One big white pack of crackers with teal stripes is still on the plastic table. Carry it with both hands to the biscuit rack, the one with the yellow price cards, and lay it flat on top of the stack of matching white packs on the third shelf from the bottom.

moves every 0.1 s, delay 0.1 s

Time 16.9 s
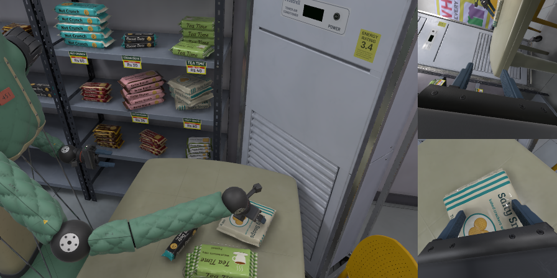C536 R538742463537582544577500437100e398696397 L388739541598499482501600500059e225718611

R461506543500495500500
R458506542500494500500
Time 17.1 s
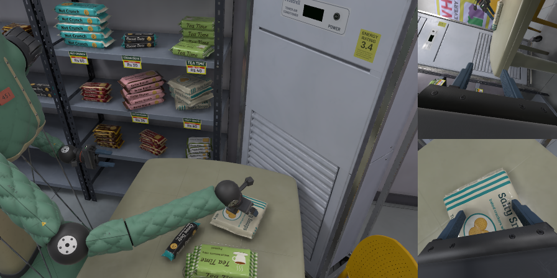C536 R531742471535582545579500439100e396699397 L388739541598499482501600500059e225718611

R455506540499494501500e484518501
R453506537499494501500
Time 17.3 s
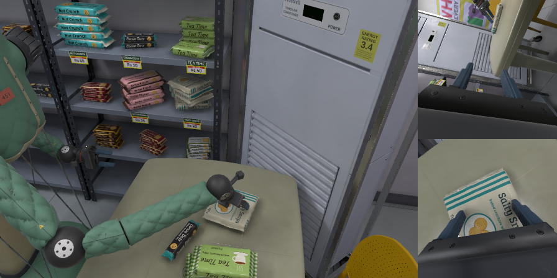C536 R523742480533582547582500442100e393702395 L388739541598499482501600500059e225718611

R450506534500494500500
R449506529500494500500
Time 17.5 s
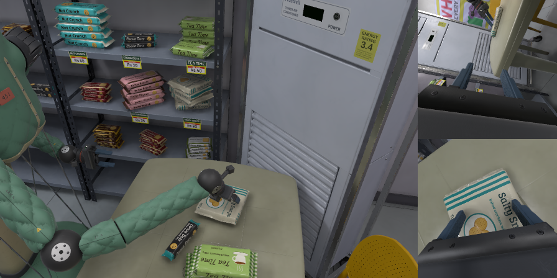C536 R514742487531582548584500445100e389705395 L388739541598499482501600500059e225718611

R446506526499494501500
R445506524499494501500
